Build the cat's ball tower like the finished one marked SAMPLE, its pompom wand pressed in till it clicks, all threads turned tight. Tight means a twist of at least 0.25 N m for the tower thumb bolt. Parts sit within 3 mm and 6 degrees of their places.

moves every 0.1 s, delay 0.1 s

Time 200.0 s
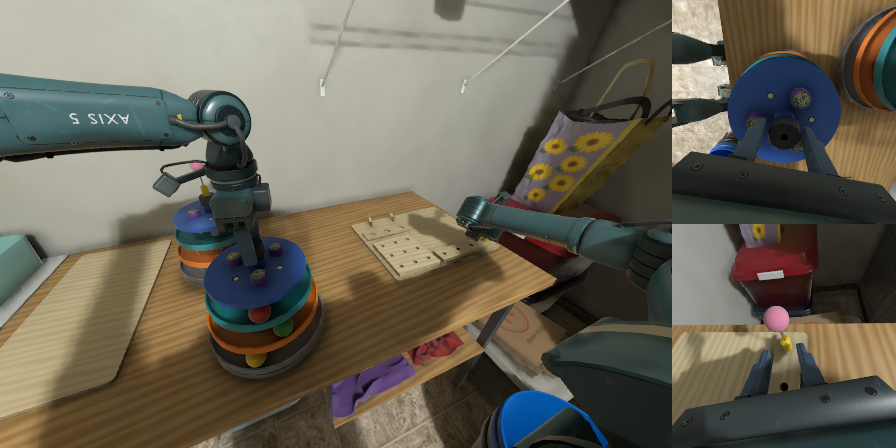C532 R615601394561564547560500420034e608547301 L459562327500600500474500597050e411502270

hold
hold
hold
L500500500500500500494
hold
hold
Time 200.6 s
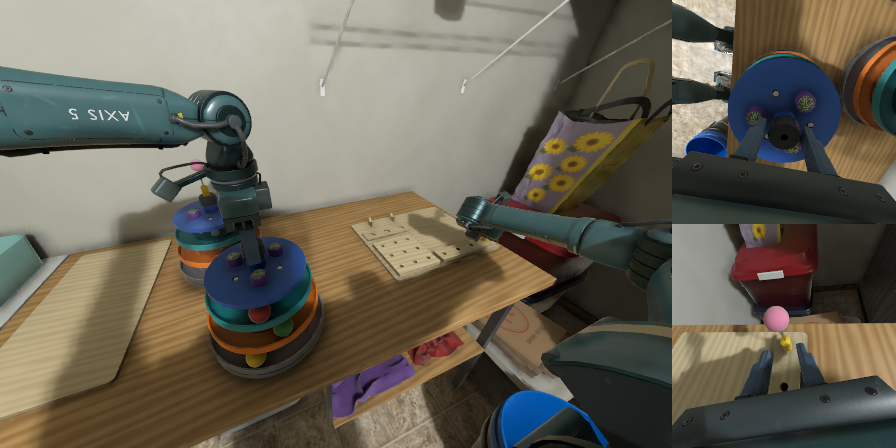C532 R615601394561564547560500420034e608547301 L459562327500600500463499593044e412500269

L500500500500500500494
hold
L500500500500500500494
hold
hold
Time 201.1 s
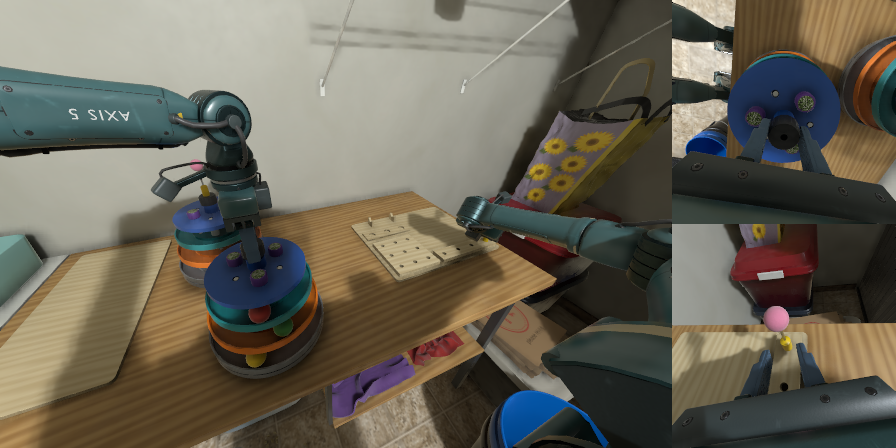C532 R615601394561564547560500420034e608547301 L459562327500600500463499593039e412500269

L500500500500506500500
L500500500500517500500
L500500500500530500500
L500500500500542500500
L500500500500550500500
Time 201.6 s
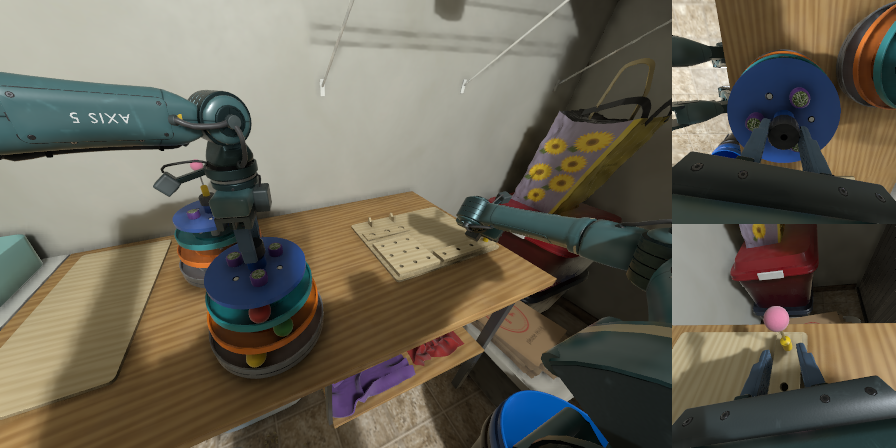C532 R615601394561564547560500420034e608547301 L459562327500600501493499600039e411502270

L500500500500554500500
L500500499500556500500
L500500499500555500500
L500500499500555500500
L500500499500555500500
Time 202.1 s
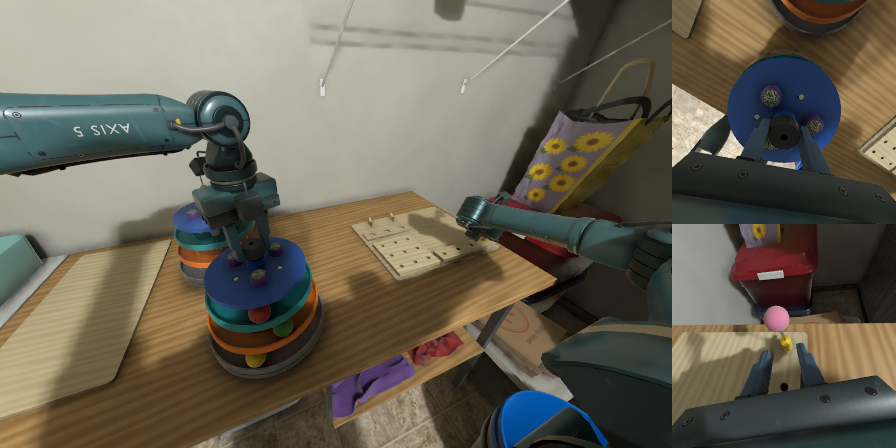C532 R615601394561564547560500420034e608547301 L459562327500600500578500562039e408508272

L500500499500555500500
L500500499500555500500
L500500499500555500500e499506502
L500500499500556500500
L501500499501556500500
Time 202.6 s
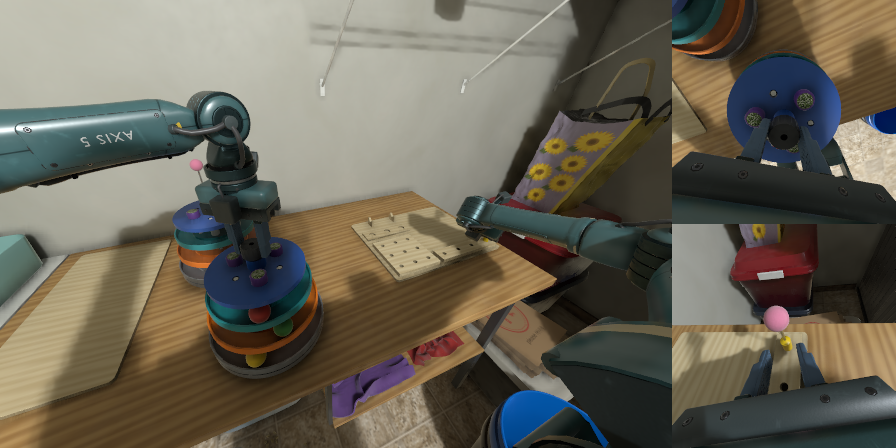C532 R615601394561564547560500420034e608547301 L459562327500600500595500470039e407513273

L501500499501556500500
L500500499500555500500
L500500499500556500500
L500500499501555500500
L501500499501556500500
